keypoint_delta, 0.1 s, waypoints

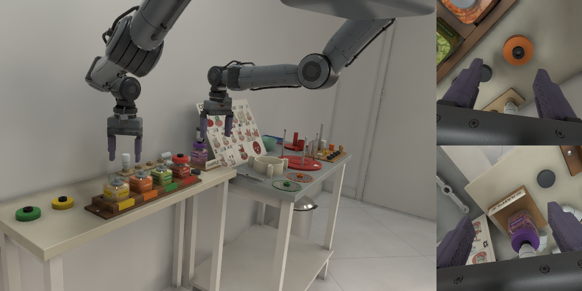R 10 258 1197, 0 100 0, -85 0 -53, 94. L -263 303 980, 0 100 0, -100 0 -3, 66. Base. Camera 1220, 2 24 97, 100 -7 0

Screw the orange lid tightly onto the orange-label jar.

R500499500 L486546494514500453482501549 B500500499
